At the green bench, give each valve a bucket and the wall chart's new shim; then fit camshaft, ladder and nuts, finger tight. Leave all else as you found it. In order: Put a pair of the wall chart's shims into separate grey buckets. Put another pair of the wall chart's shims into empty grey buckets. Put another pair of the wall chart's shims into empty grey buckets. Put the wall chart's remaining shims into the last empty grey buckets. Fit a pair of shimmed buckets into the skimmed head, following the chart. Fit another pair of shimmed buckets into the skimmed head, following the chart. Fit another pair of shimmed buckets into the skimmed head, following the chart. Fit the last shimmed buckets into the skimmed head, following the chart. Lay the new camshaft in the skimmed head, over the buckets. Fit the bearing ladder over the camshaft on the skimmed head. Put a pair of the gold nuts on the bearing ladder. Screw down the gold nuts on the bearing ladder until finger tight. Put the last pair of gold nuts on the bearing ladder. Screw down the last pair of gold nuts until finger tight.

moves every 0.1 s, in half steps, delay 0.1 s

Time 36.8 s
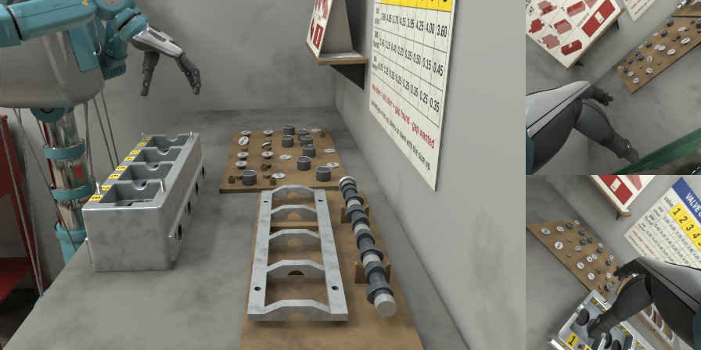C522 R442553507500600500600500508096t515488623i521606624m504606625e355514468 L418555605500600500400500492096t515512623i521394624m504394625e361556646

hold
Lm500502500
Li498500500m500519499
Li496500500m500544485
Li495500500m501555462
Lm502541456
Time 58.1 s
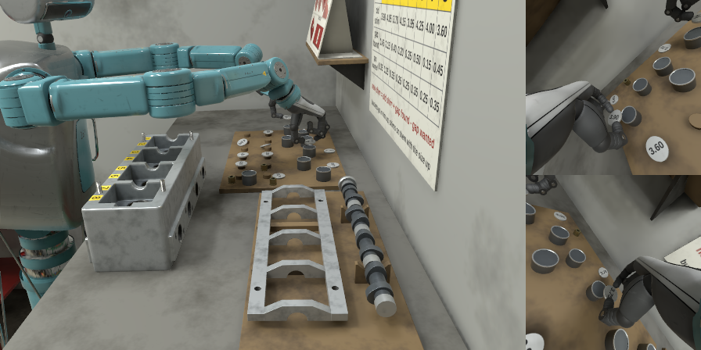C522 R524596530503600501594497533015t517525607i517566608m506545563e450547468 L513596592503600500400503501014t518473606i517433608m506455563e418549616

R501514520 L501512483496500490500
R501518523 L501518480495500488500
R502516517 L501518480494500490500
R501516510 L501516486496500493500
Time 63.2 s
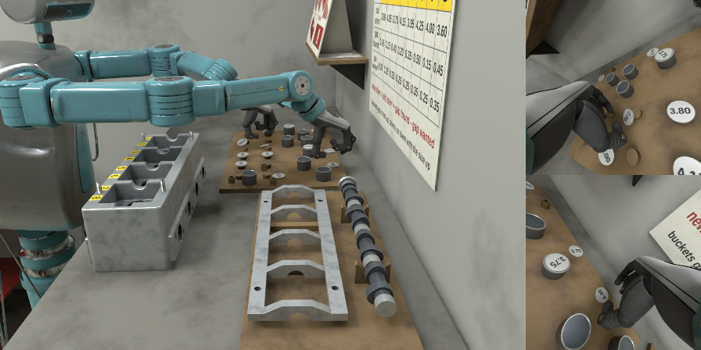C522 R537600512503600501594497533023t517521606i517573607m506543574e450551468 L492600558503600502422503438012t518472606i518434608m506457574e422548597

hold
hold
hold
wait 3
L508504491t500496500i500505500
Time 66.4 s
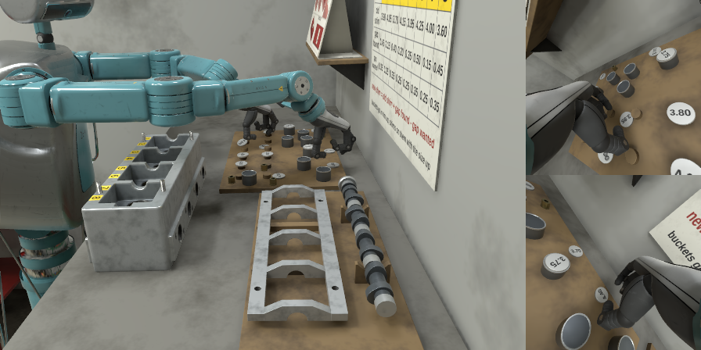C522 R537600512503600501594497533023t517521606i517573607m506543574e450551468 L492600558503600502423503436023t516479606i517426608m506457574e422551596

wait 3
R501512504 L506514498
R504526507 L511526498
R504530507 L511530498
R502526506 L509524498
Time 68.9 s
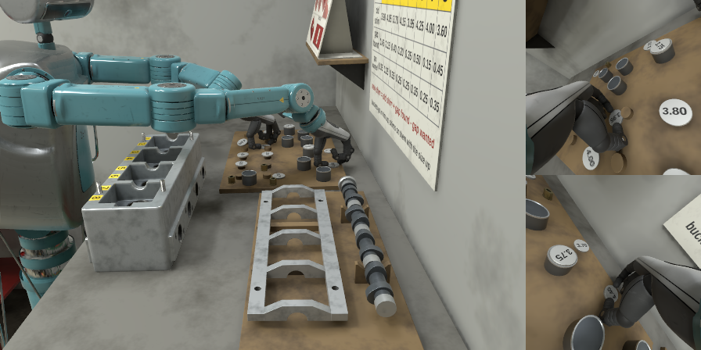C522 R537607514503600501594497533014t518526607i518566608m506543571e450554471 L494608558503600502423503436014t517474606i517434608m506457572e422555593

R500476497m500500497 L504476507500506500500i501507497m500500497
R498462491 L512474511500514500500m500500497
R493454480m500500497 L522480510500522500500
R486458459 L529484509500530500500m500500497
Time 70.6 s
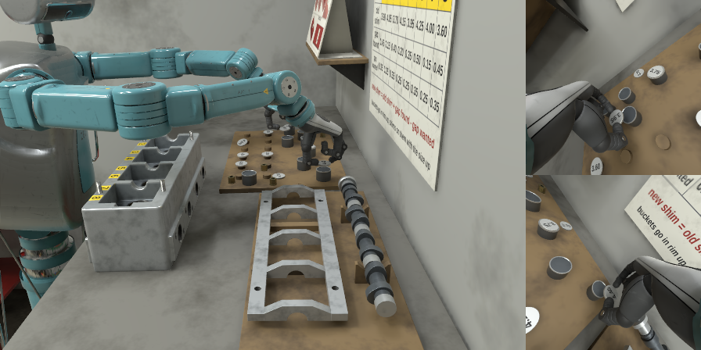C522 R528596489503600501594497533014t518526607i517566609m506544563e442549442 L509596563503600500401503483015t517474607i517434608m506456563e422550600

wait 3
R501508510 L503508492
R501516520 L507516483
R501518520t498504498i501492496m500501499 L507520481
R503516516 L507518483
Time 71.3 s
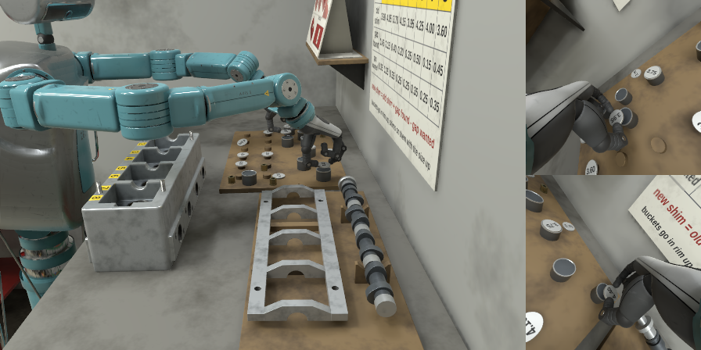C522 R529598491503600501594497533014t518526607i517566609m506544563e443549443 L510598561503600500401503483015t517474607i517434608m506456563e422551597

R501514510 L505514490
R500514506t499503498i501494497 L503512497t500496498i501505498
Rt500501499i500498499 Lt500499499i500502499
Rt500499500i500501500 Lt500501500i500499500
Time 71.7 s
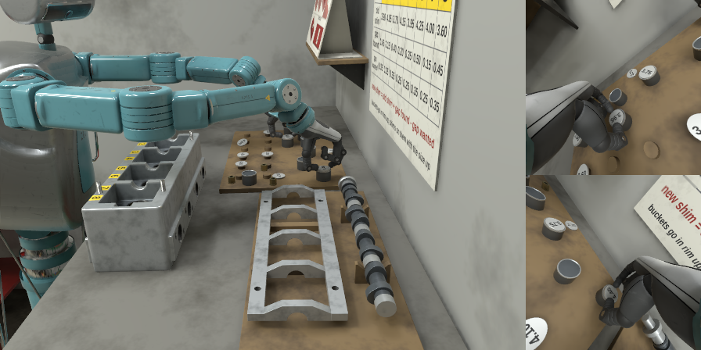C522 R529601493503600501594497533015t517526607i517566608m506545562e444551445 L511601559503600500401503483015t517474607i517434608m506456563e422553593

R502498499t500498500i500501500 L500498500t500502500i500498500
R502494499t500497500i500503500 L500496500t500503500i500497500
Rt500496500i499505500m500499502 L500494500t499504500i499496500m500500501
Ri500505500m500499505 Li499496500m500501506
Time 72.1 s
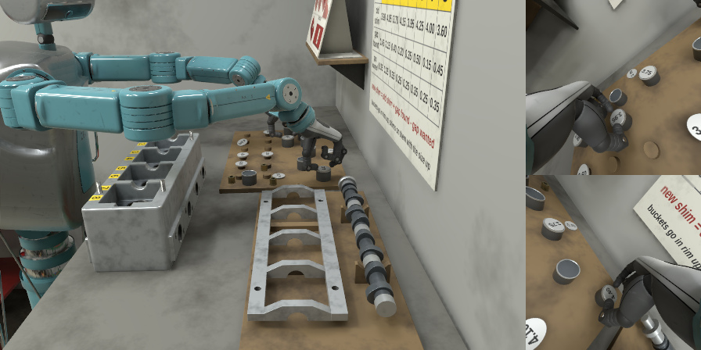C522 R529600493503600501594497533018t517524607i517568608m506545563e444551445 L511601559503600500401503483018t517476607i517431608m506456563e422553593

Rm500500506
Rm500500506 Lm500500506
Ri500500499m500500506 Lm500500506
Rm500499505
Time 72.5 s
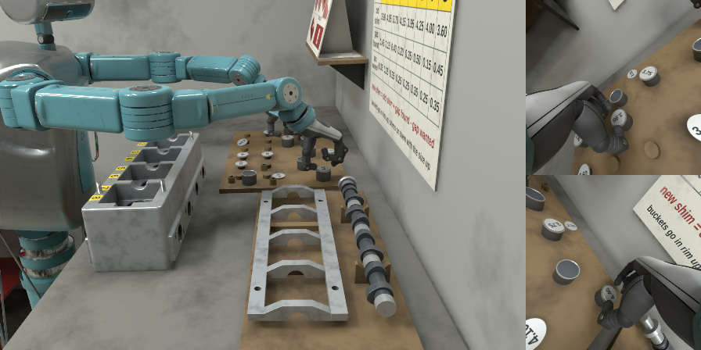C522 R529600493503600501594497533022t517521607i517572608m506544570e444550445 L511601559503600500401503483022t516479607i517428608m506456570e422552593

Lm500500503
hold
Rm500500501 Lm500500501
hold
Rt499499500i499501500 L499500498t501497500i501503500
R496496498500504500500 L493496492500504500500t501495500i501505500
R492490497500510500500 L485492486500506500500i501505500
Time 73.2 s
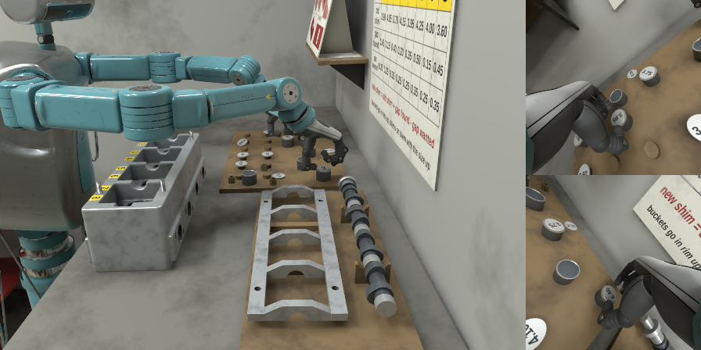C522 R529600493503600501594497533022t517521607i517572607m506544574e444550445 L511601559503600500401503483021t517478607i517429608m506457574e422552593

R488484495500518500500i500501500 L476484478500510500500t500497500i500504500
R483478493500524500500 L467478471500512500500t500498500
R482474492500530500500 L460474463500516500500t500498500
R481472490500532500500 L456470459500518500500t500501499i500502499
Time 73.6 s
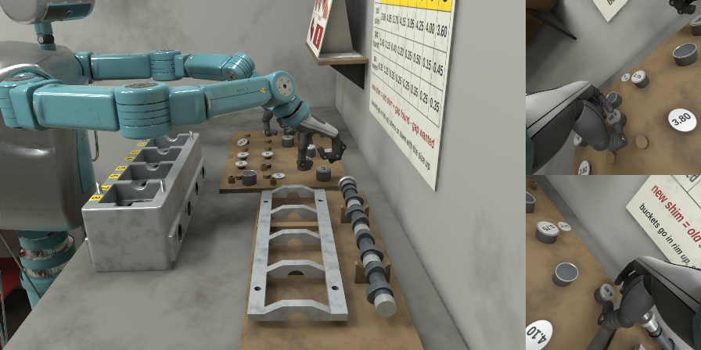C522 R526597492503600501598497522023t516520607i516573607m506544574e443548442 L506598555503600500401503490013t517473607i517434608m506457574e422551598

R482474492500528500500e495478494 L459472462500516500500t500499499i501504498m500500498e497480515
R482478492500524500500 L465478469500514500500t500499500i500500499m499500500
R486484493500518500500 L475486477500510503500i500498500m500500501
R493492495498512501500 L484490485500506503500m500500501
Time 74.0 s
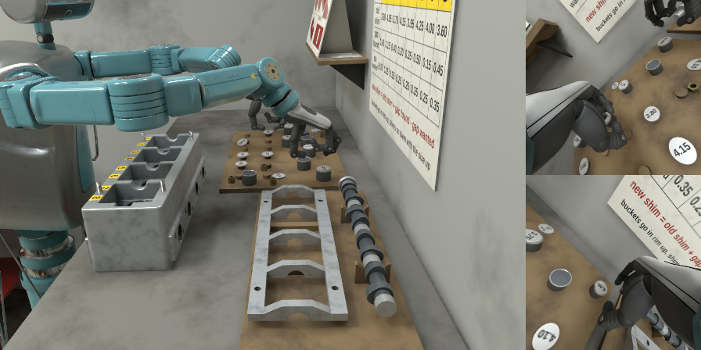C522 R522592490504600500600496501023t516520607i517574607m506544574e441544440 L497592547504600500400504502011t517472606i518437607m506457573e421548602

R499496498 L493494492500504500500
R498498501500502500500
hold
hold
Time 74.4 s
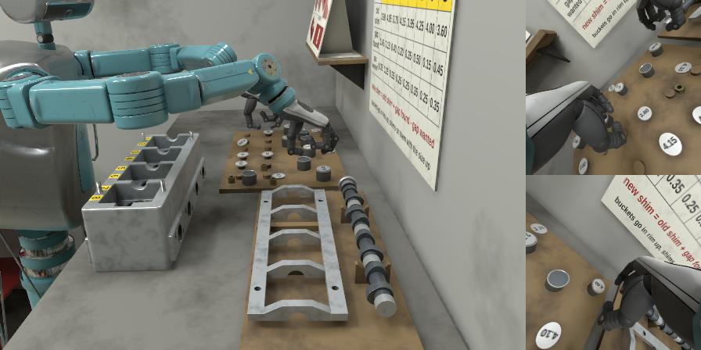C522 R521591490503600500600497495023t516520607i517574607m506544574e441544440 L495590545504600500400504505011t517471606i518434607m506457574e421547602

R502500499 B500500501
B500500510
B500499527
B501498544
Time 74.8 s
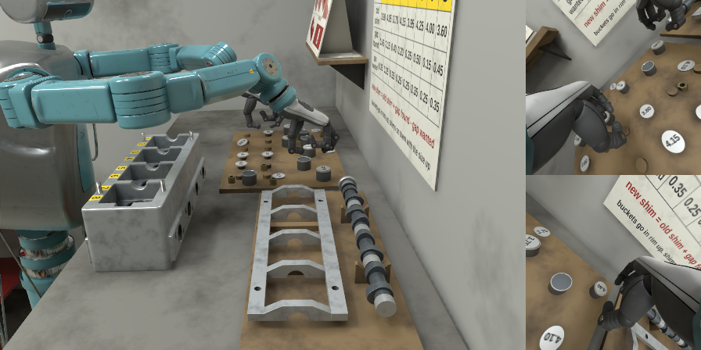C522 R522591493503600500600497497023t516520607i517574607m506544574e442544442 L495590548504600500400504503011t517471606i518434607m506457574e421547603

B501498554
B501498557
B500498553
B500498542
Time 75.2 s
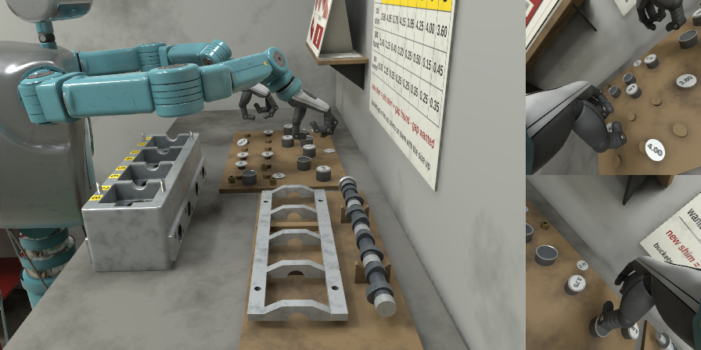C522 R526591524503600500599497514023t516520607i517574607m506544574e455544459 L490590573504600501401504486011t517471606i518434607m506457574e408547615

B500499526
hold
hold
hold
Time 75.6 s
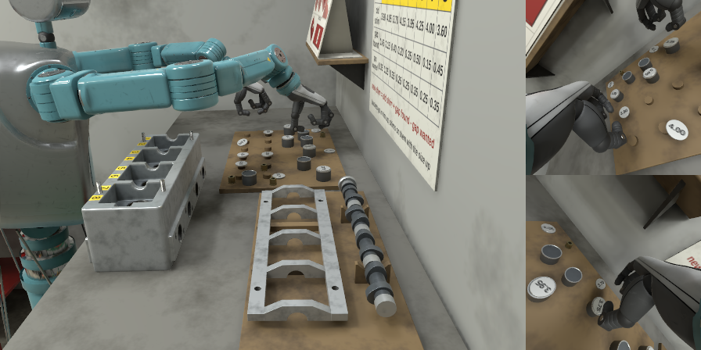C522 R526591536503600500598497520023t516520607i517574607m506544574e461544469 L487590583503600501402504480011t517471606i518434607m506457574e401547620

hold
hold
R504504502500504500500 L495504491500502500500
R511510504500510500500 L490510482500506500500
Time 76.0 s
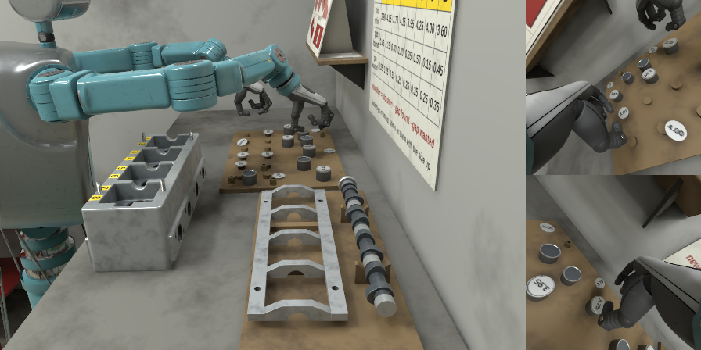C522 R526591536503600501598497520023t516520607i517574607m506544574e461544468 L487590583503600501402504480011t517471606i518434607m506457574e401547620

R519516507500518500500 L482516473500510500500
R525522510500524500500 L477520464500512500500
R528526510500528500500 L471526454500516500500
R530528511499530498500 L467530447500518500500
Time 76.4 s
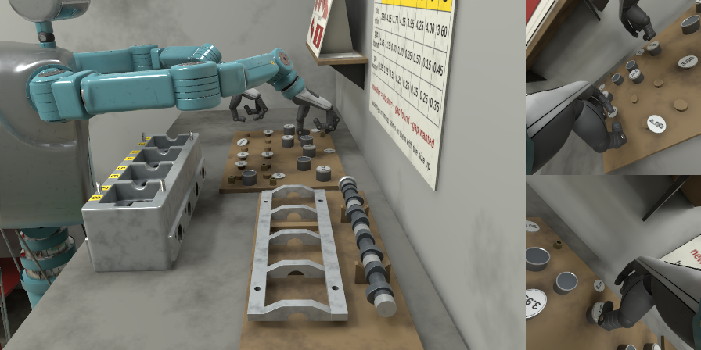C522 R530594538503600500600497505023t516520607i517574607m506544574e462545474 L483594576504600501401504488011t517471606i518434607m506457574e401549621

R528524510499530498500 L469526452498516501500
R523522509500526500500 L476522460498514501500
R519516507502518499500 L482516470500510500500
R512512505500512497500 L489510481500506500500
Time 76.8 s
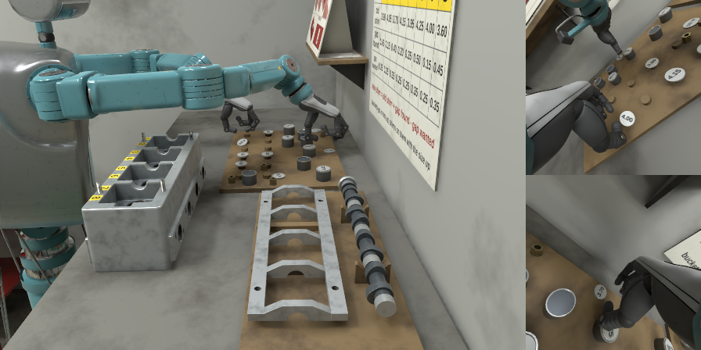C522 R536599540503600500599497485023t516520607i517574607m506544574e463548486 L477600566503600500400503499011t517471606i518434607m506457574e400553621

L495504491
L497502497
hold
hold
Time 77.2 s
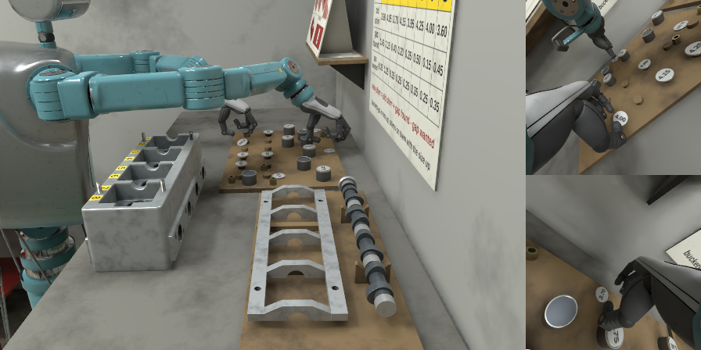C522 R537601540504600499598496482023t516520607i517574607m506544574e463549489 L476600565503600500400503501011t517471606i518434607m506457574e401554620

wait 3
L502500499
L503500497
L503500497
hold
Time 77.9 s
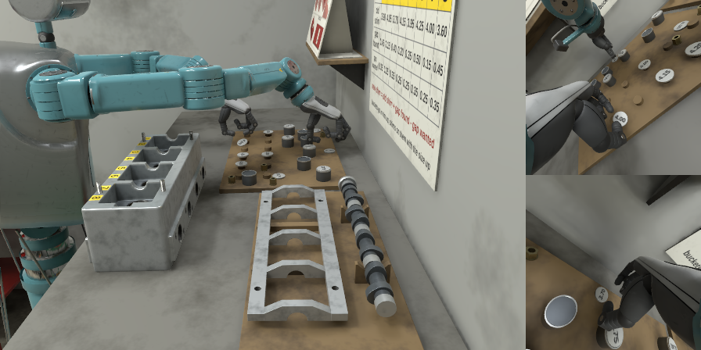C522 R537600540504600499598496482023t516520607i517574607m506544574e463549489 L476600564503600500400503501011t517471606i518434607m506457574e401554620

hold
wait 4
L508502509t500495500i500504501e500494503
L516506518e500496503
L522508523i500505500
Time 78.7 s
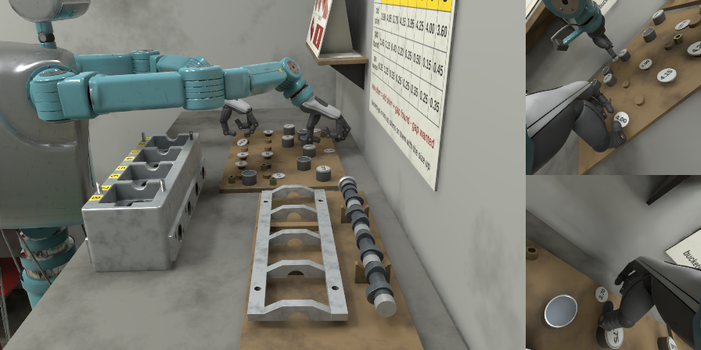C522 R537600540504600499598496482023t516520607i517574607m506544574e463549489 L477601565503600500400503501008t517469606i518436608m506457574e401553620

L522508523i501505500
L519510518i501505500
L513512515t501499500i501505500
L508512509t500498500i500505500
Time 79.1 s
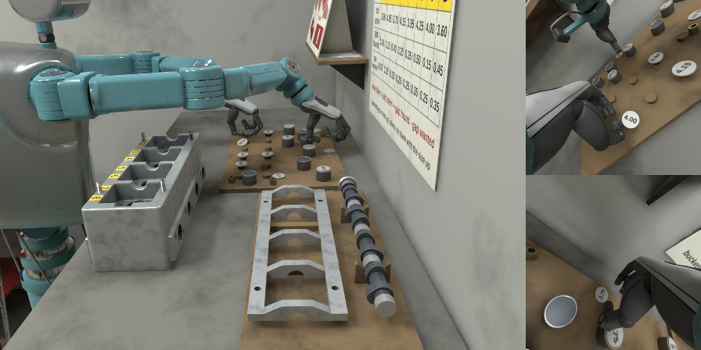C522 R537600540504600499598496482023t516520607i517574607m506544574e463549489 L481603570503600500400503501002t517466606i519442608m506457574e401554620

L503512503t500497500i500505500
L500508497t500497500i500505500
L496502493t500497500
L495500491t500497500
